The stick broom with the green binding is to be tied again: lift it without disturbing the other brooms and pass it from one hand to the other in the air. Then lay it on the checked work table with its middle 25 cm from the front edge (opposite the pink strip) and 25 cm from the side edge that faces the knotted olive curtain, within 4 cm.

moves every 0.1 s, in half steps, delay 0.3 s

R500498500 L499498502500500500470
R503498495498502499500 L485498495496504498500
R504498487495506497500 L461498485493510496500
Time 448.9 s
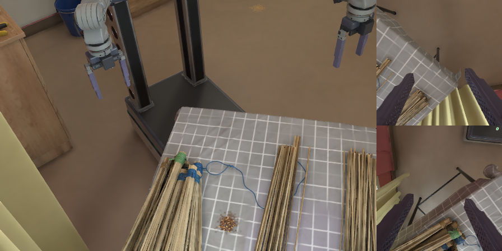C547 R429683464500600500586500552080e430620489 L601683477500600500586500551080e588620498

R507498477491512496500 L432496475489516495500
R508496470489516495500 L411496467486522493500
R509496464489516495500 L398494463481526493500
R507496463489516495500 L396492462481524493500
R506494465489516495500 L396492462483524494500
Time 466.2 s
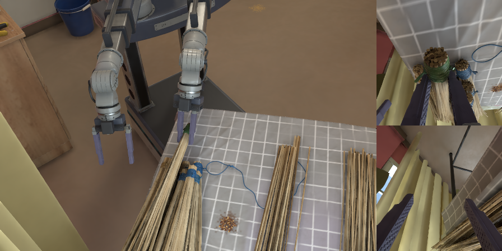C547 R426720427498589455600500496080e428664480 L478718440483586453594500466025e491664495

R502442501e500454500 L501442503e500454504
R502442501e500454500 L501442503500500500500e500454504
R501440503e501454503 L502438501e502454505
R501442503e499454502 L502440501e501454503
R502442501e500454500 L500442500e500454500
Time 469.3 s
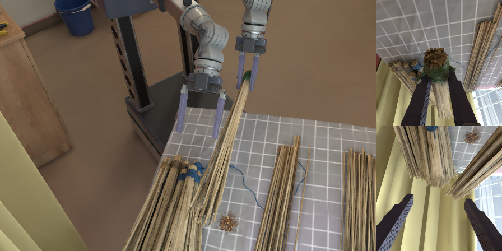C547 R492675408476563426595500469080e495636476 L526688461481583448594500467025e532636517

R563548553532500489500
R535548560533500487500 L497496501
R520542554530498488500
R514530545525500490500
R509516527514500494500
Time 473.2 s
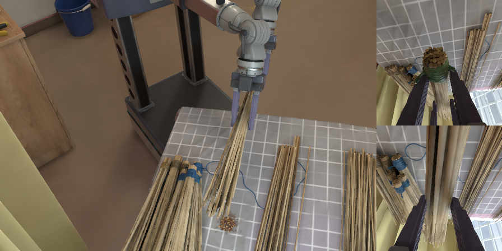C547 R519690425483587454594500466035e515636475 L532688463482583448594500467036e537636520

hold
hold
hold
hold
L501496512497500501500
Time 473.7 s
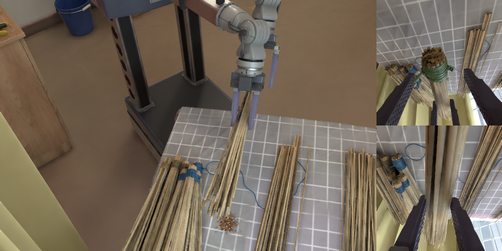C547 R519690425483587454594500467035e515635474 L532688463482584448594500467080e537635520

L502492528496500503500
L509488549494500504500
R499494502497500501500 L517486564489500504500
R499492502495500502500 L525484572489500504500
R499488502492500503500 L526482573489500504500
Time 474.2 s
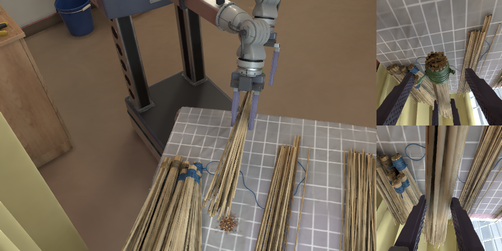C547 R519690425483587454594500467035e515635474 L533687467481582447594500467080e537635523

R499488502492500503500 L524482565489500504500
R499490502493500501500 L519484556492500503500
R500492500 L513490537495500502500
R500494500 L507494517
hold
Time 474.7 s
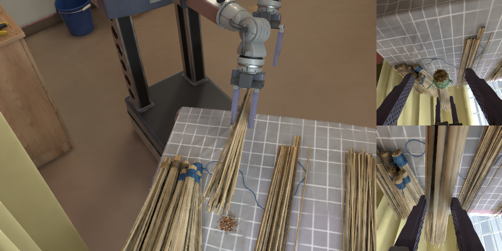C547 R519689425482585450594500467035e515636477 L538684484478576439594500466080e542636544

L500498500
hold
hold
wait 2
R497498501
hold
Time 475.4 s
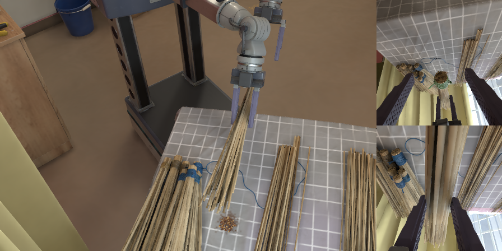C547 R519688425482584449594500467035e515635477 L540683487478575438594500467080e543635549

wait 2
R499500502 L499502502
R499508502e501512503 L499510502e499512502
R500520500e502524501 L499522502e499524502
R500532500e502536501 L500534500e500536500
R500544500e501542498 L500546500e499542497
R499554502e498546495 L499556502e498546495
